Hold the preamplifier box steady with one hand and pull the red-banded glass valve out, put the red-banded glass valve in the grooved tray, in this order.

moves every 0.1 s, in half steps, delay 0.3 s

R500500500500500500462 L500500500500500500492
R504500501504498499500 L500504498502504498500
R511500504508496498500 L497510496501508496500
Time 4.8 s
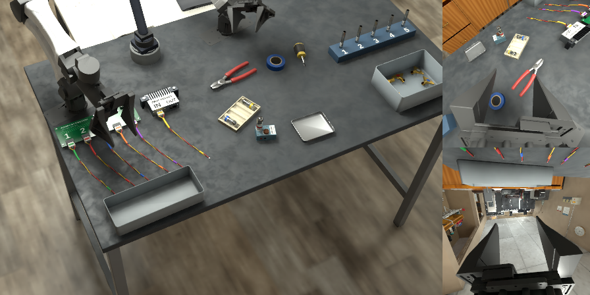C551 R441832520565524428568523569075 L524820623498561421412536530075

R522496506515496495500 L499508494502514489500
R530490506521496492500 L498504490502522481500
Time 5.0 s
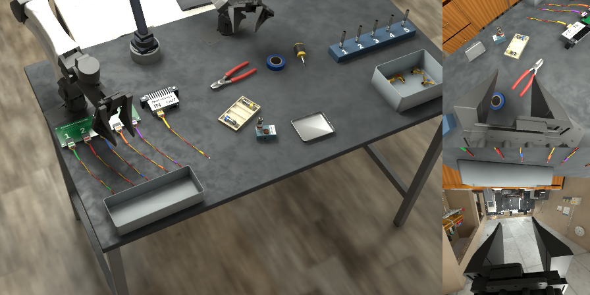C551 R441832520565524428568523569048 L524820623498561421412536530067

R543486509529492490500 L499500486501530473500
R554486513534490489500 L501494484499536467500
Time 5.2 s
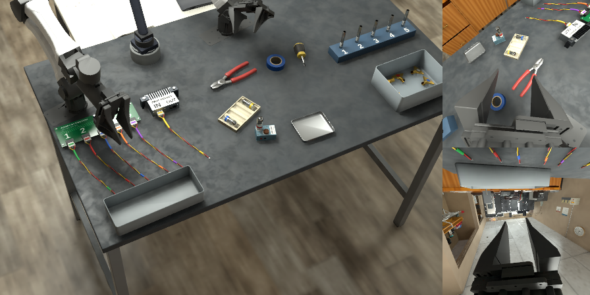C551 R442832521566526430567521571037 L524821623496561421414538533067

R563488515542490487500 L504492481498542462500
R569490518548492486500 L507492476497550458500
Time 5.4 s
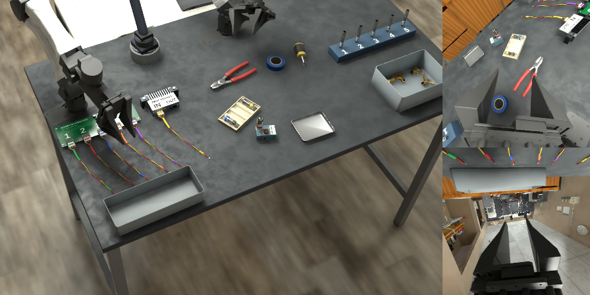C551 R445832521568530433567513573037 L523821622493562422419542540067

R572492520552494487500 L513490475497554456500
R574492519555494488500 L517488472494554454500
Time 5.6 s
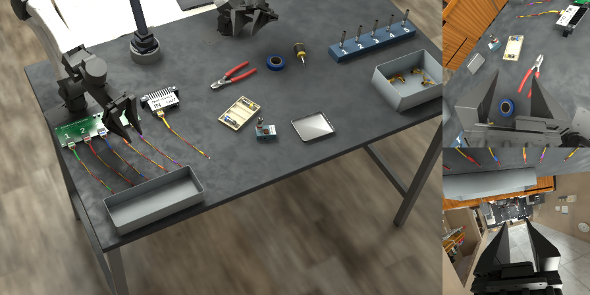C551 R450831522571535439565501576037 L523821620490562422429551550067

R574494519555496490500 L522490471495554456500
R574494519556496492500 L524494470493554458500
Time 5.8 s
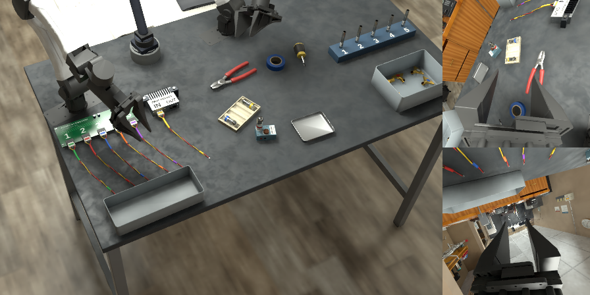C551 R457830524574541447563485576037 L523820618485563424447560560067

R572496520556498494500 L528494470492554461500
R572496520556500496500 L530498467492556461500
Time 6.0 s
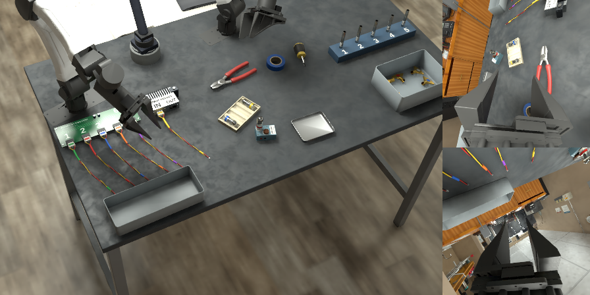C551 R464830526576548457561469573037 L525819615481564426468568566067

R572500522557502500500 L533500462490556461500
R570502522558502502500 L535504460488556462500
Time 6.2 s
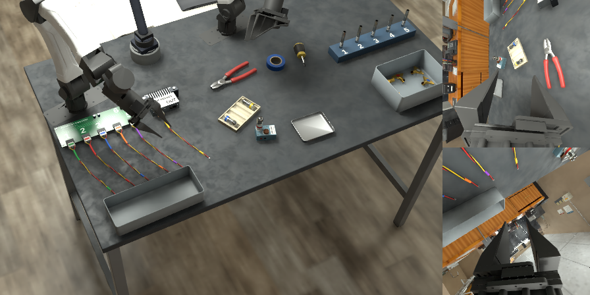C551 R471829528578553467559454566037 L528819612476565428490572568067

R568504522556504503500 L538508457488556464500
R566506521556504505500 L540512455486556464500
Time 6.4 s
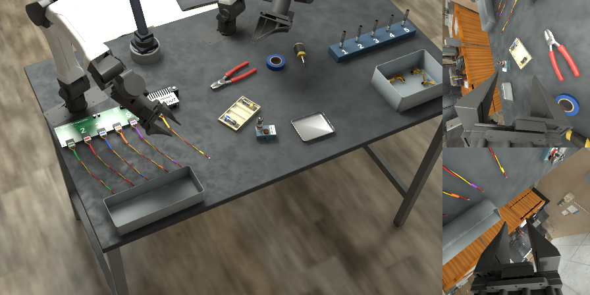C551 R477829529578557476559442556037 L531819608472566430513574566067

R566506521557506506500 L540518449484558464500
R566508521557506508500 L538522447485558466500
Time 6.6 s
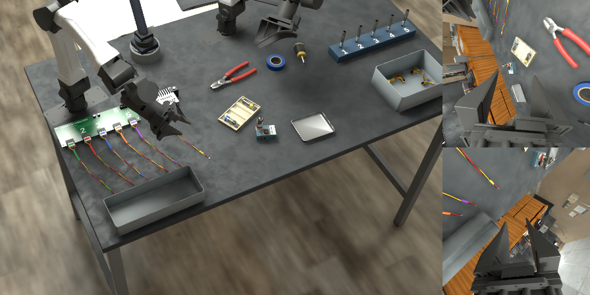C551 R484829531578561487560433543037 L534819605467567433534574557067

R564508521555508511500 L535526444483556467500
R561512520554508513500 L533528442481556467500
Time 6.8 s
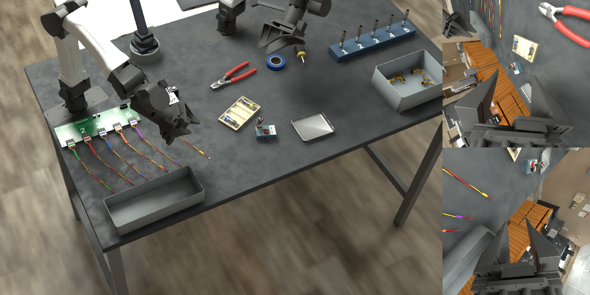C551 R490830533577564497562427529037 L538820600463567436553572545067

R559514520554508513500 L530532439481556469500
R559518518554510515500 L529534435481558469500
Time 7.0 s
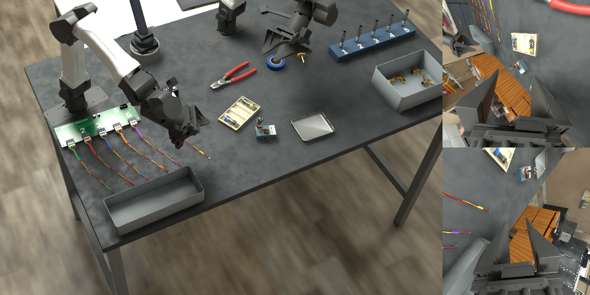C551 R496830535575566507565425513037 L542822594459568440568567529067

R559520518555510517500 L525538433479558470500
R557518519553510519500 L520542432478558472500
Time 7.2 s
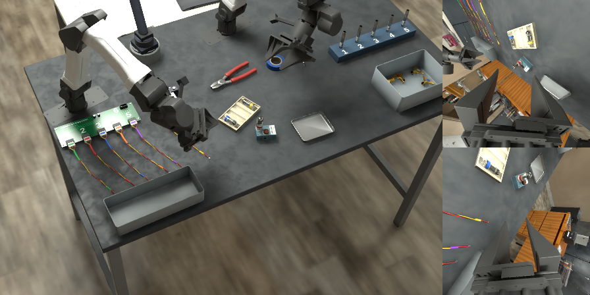C551 R502831536572567517568427498037 L545825589455568443579560510067

R555520519552510522500 L517546433478558474500
R553522518552510524500 L510550432478558474500
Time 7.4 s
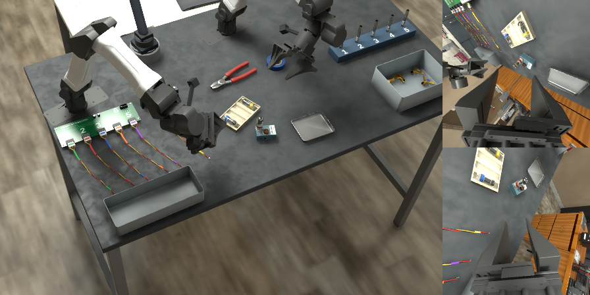C551 R507833537570567526571432483037 L548828582451569447585551489067

R550524516552510526500 L504550434476558474500
R546522517550512526500 L499552437475558477500
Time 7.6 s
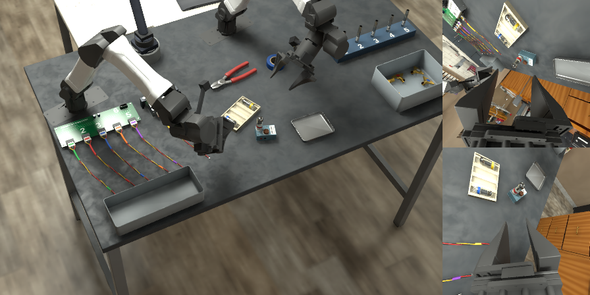C551 R513834539567566535574441469037 L550831575448570450585541468067

R543520518547512527500 L493550446475556479500
R536520517542510526500 L486548454477552480500
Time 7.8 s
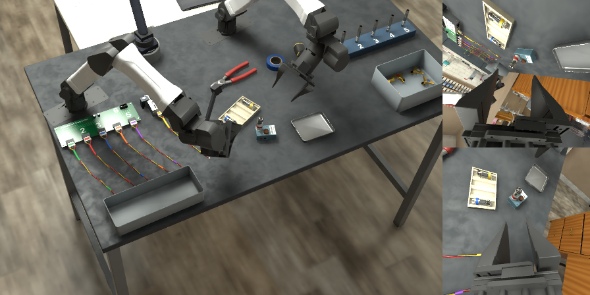C551 R518836540563564544577453457037 L551836569445570455581530449067

R532518516537508521500 L482540465483544485500
R523516513530506518500 L484534475485534489500
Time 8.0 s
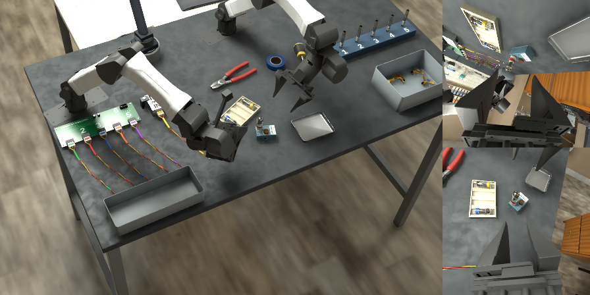C551 R522838541560562551579468447037 L551840562442571459571518432067

R519512510524504515500 L488528482490526492500
R514508509517502511500 L489526488492518493500
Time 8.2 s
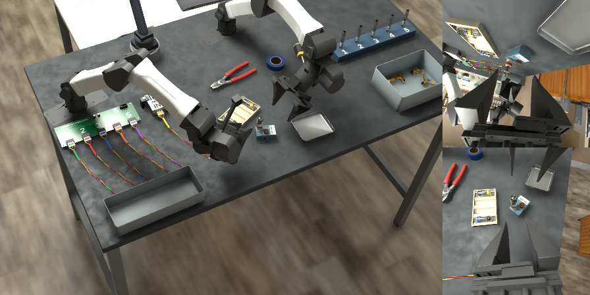C551 R525839542557560557579481441037 L549844558440571463559508420067

R508506509511502506500 L492524491497512495500
L495524497
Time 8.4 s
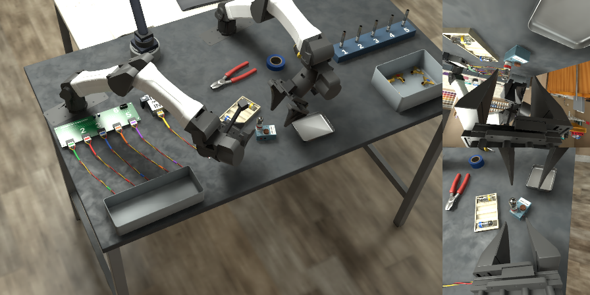C551 R527840543555558561578491438037 L548846556439571466551502414067

L496520501502506500500
R501508506 L498518502502504500500
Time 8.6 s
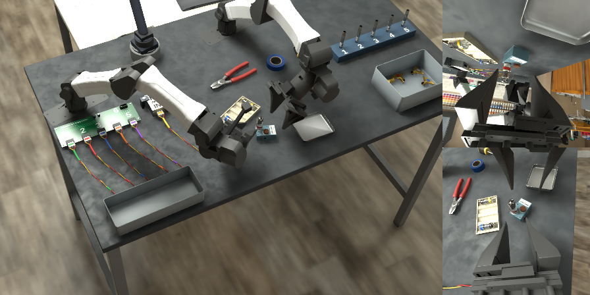C551 R528840544554557563578496437037 L547847555438571466546498411067

hold
L498514500
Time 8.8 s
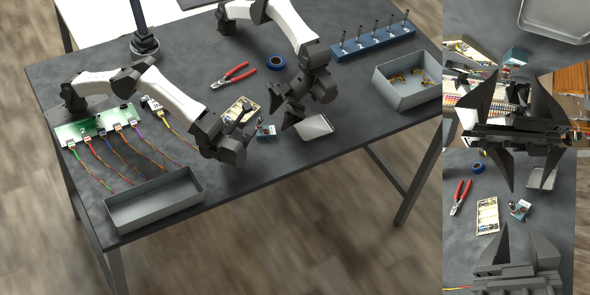C551 R528840544554556563577497437037 L547848554438572467545497411067

hold
L496510501502500500500
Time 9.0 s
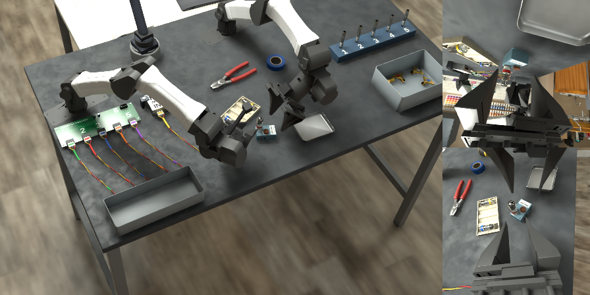C551 R528840544554556563577497437037 L546848554438572468544497410067

L496502499500500498500
L493502497
L491506496497498496500
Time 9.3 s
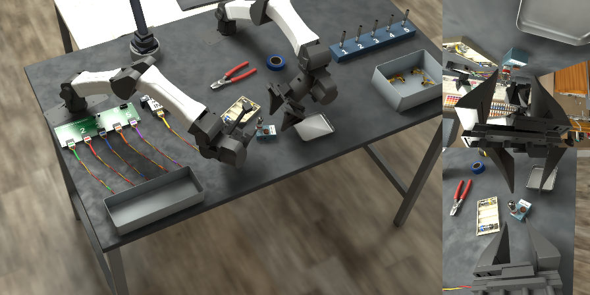C551 R528840544554556563577497437037 L546848554438572468544497410067

L488514492497498495500
L484520493
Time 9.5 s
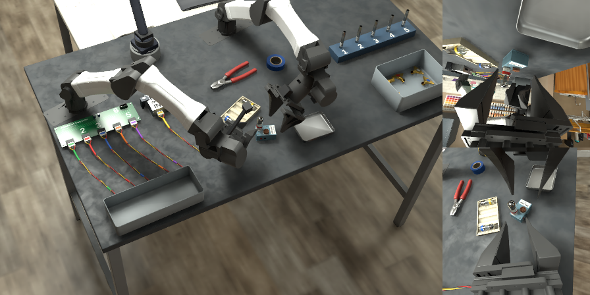C551 R528840544554556563577497437037 L546850554438572468544498410067

L484520491497500495500
L486518493497500495500
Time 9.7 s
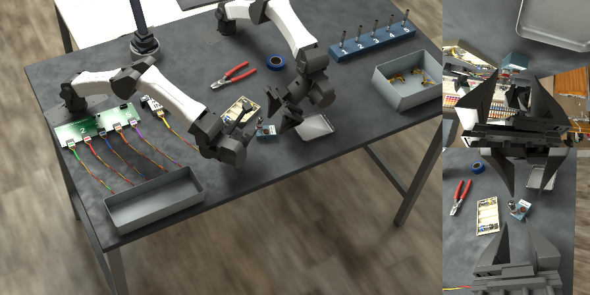C551 R528840544554556563577497437037 L545852554439572467545497410067

L489512496
L493506497
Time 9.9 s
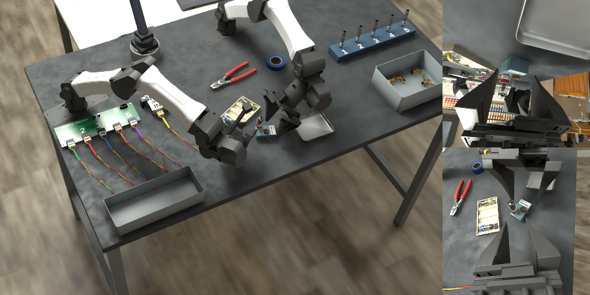C551 R528840544554556563577497437037 L543855553439572467545497411067

L496500499
hold
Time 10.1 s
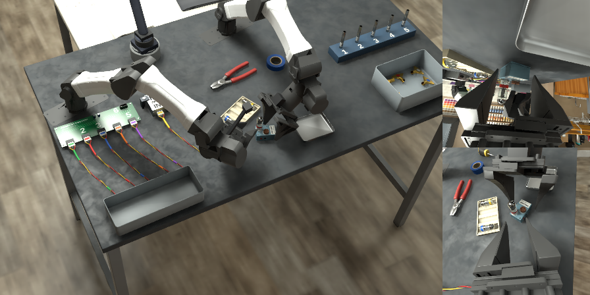C551 R528840544554556563577497437037 L542858552440573467544496411067

hold
hold
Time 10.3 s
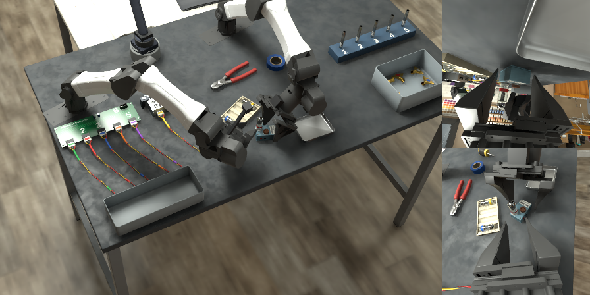C551 R528840544554556563577497437037 L542859552440573467544496411067

L498496498501500496460
L496502499505500495460
L496500499505500497460
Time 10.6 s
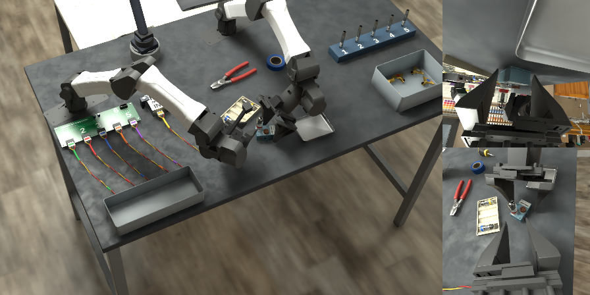C551 R528840544554556563577497437037 L541859552440573467544496411067

L499498496505500497460
hold
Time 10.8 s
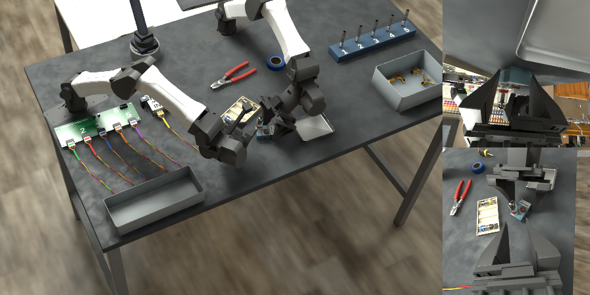C551 R528840544554556563577497437037 L541860552441574467544496410050

L499504496
hold
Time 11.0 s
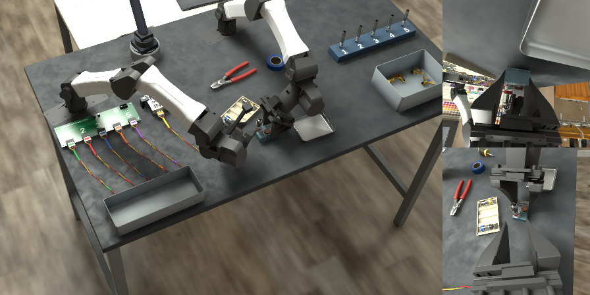C551 R528840544554556563577497437037 L541859553441575469544497410039

hold
hold
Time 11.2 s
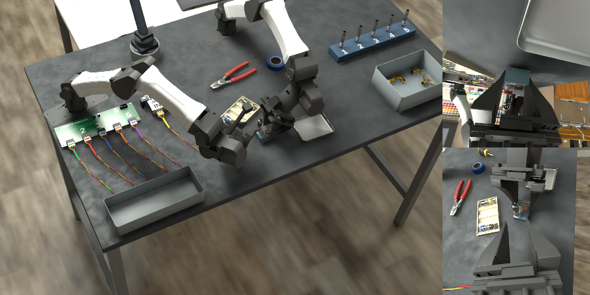C551 R528840544554556563577497437037 L541859552442575469544497410039

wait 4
R504512509
R507518513504498501500
R510524516506498501500
R512528520508498498500
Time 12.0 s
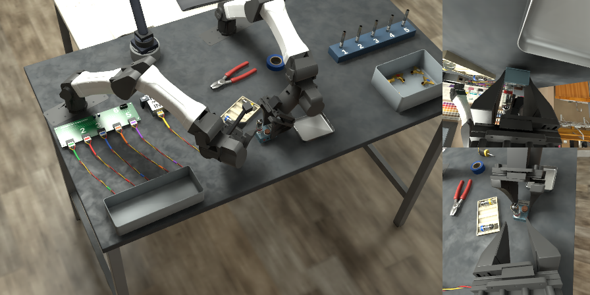C551 R528840544554556563577497437037 L541859552442575469544498410039

R516530525507496496500
R516532529508496498500
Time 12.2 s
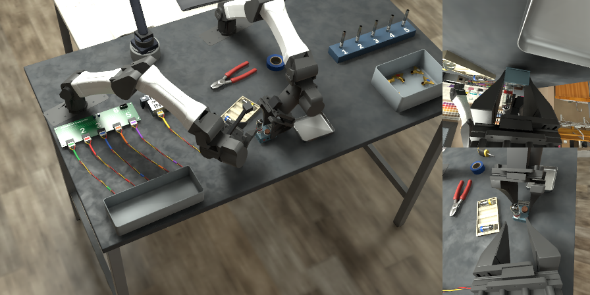C551 R529840544554556563578496437037 L541859552442575469544498410039

R514534530508496500500
R514532528506498501500
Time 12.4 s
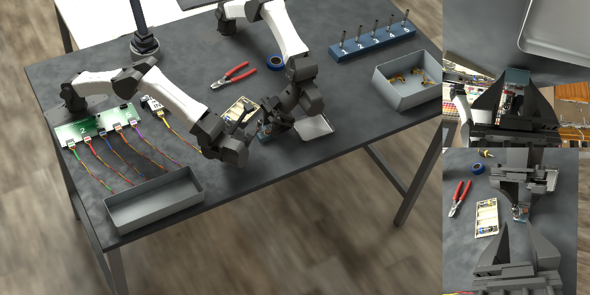C551 R530841546554555564578496437037 L541859552442575469544498410039

R513530524
R510530520
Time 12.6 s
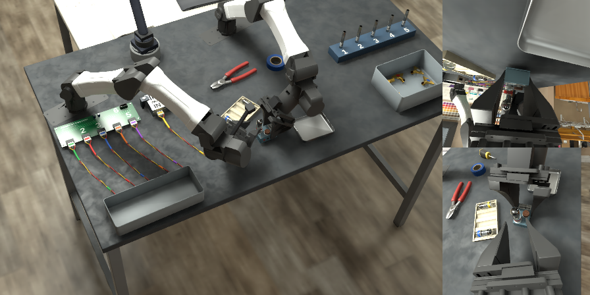C551 R532843548554553565579496438037 L541859552442575469544498410039

R507526515503500504500
R504522511
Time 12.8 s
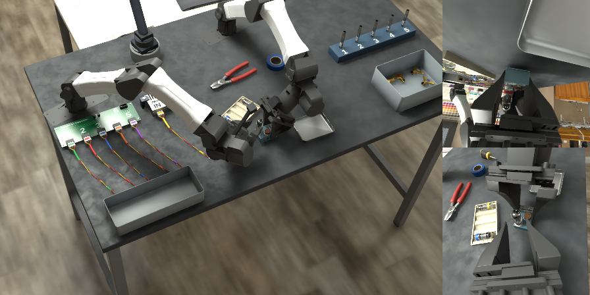C551 R533845550554552566579496439037 L541859552442575469544498410039

R504520507
hold
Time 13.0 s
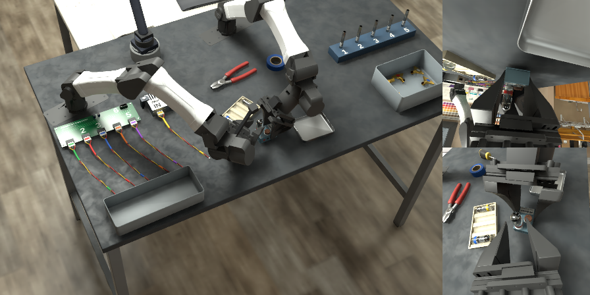C551 R534847551554551566579496439037 L541859552442575469544498410039

hold
hold
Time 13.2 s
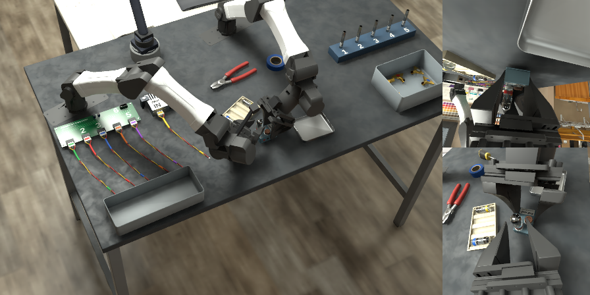C551 R535847552554551566579496438037 L541859552442575469544498410039

R501512504500498502494
R502510500
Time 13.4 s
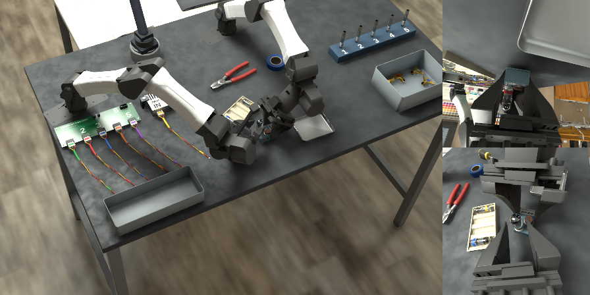C551 R535848552554551567579497438037 L541859552442575469544498410039

R502508500500498502494
R502504500
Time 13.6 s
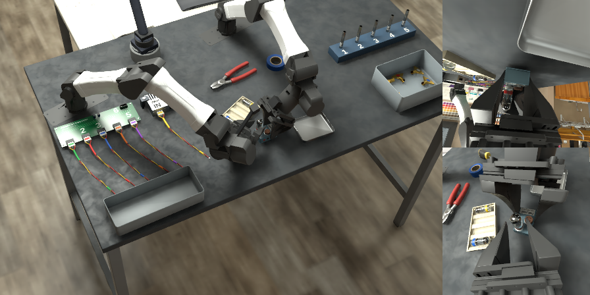C551 R535848552554551567579497439037 L541859552442575469544498410039

R500504500500500500494
hold
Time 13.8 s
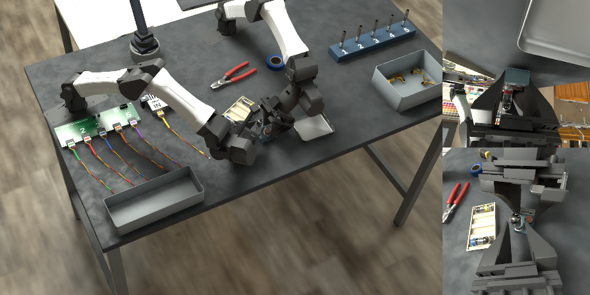C551 R535848552554551567579497439025 L541859552442575469544497410039

R500506500500500502494
R500504500
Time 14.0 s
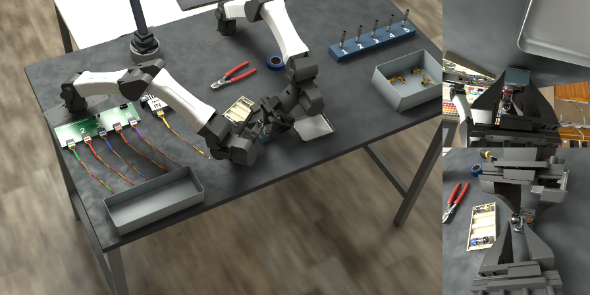C551 R535847552554552567579497439019 L541859552442575469544498410039

hold
hold
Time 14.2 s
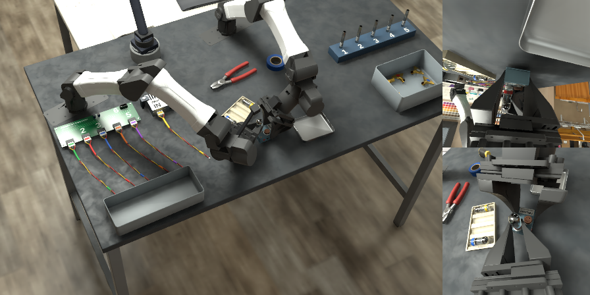C551 R535848552554552567579497439018 L541859552442575470544498410039

R500486500501498496494 L508524511509498494500
R502466500504498489500 L516544527516498490500
R507432503503494475500 L522566548528498486500
R508394500504492462500 L528582564537498484500
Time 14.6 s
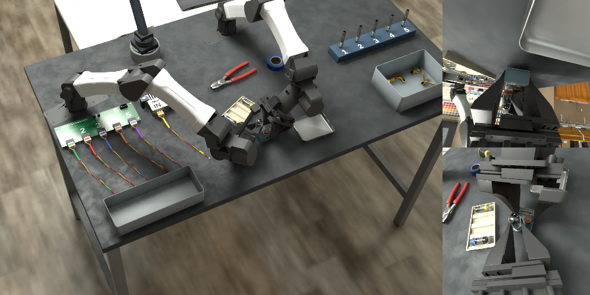C551 R535848552554552567579497439018 L541859552442575470544498410039

R505376503518494470500 L547582549529500473500
R499366506530496477500 L561584536522502467500
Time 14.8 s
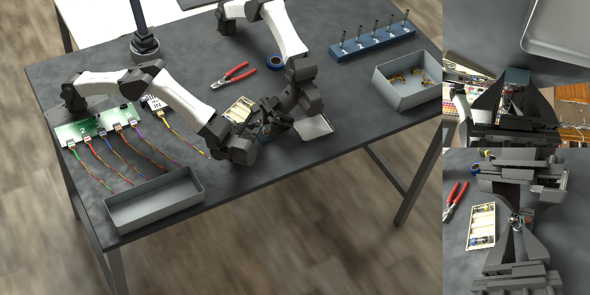C551 R535848551554552567579497439018 L541860553442576470545499411039

R503350504516490458500 L543590560536498476500
R508340500497484437500 L529594582550492485500
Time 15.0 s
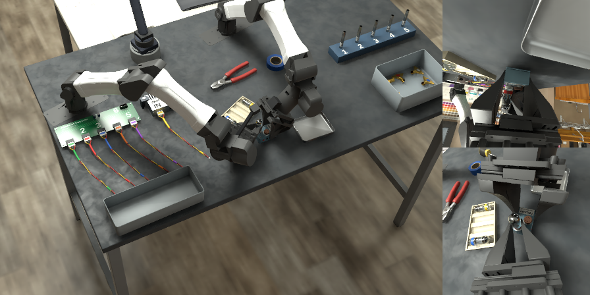C551 R535848551554551567579496439018 L542860553443576470545499411039

R503350504511488453500 L543590560536496478500
R499362506528496476500 L558586535522504467500
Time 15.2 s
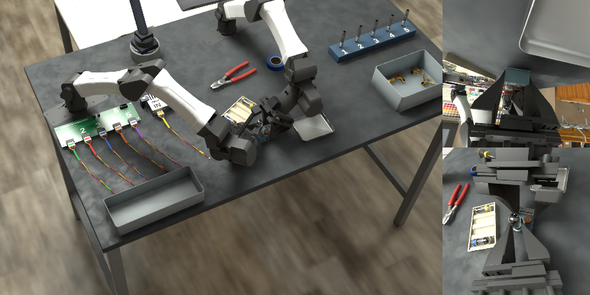C551 R535848551553551567578501437018 L542860553443577471543498410039

R505350503516492460500 L543590556533500475500
R510340498499484439500 L527594580548492486500
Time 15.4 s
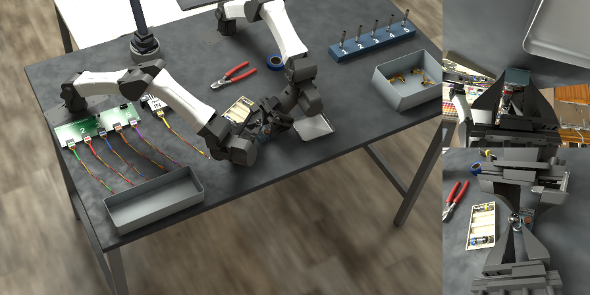C551 R535847551554551567580495440018 L541860554443577471545500411039

R505350503511488453500 L541590561536496478500
R499362506528496476500 L558586535520504467500
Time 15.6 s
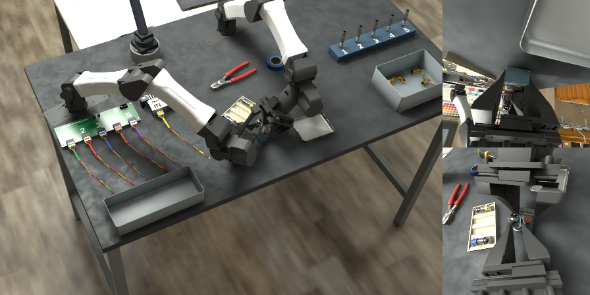C551 R535848551554551567578500438018 L542860553443577471544498410039

R504352501516492460500 L544590556532502475500
R508342498499486439500 L529594582548494484500
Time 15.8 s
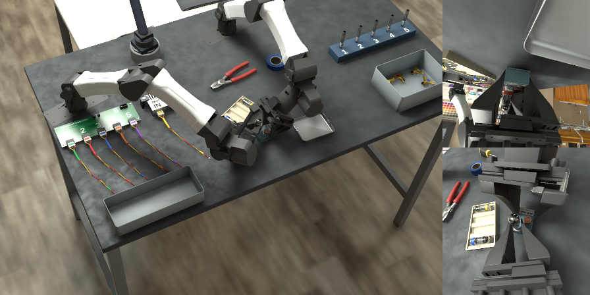C551 R535847552554551567580494440018 L541860554443577471546501411039

R502352502511488453500 L543592560536496478500
R497364505528496476500 L558588535522504467500
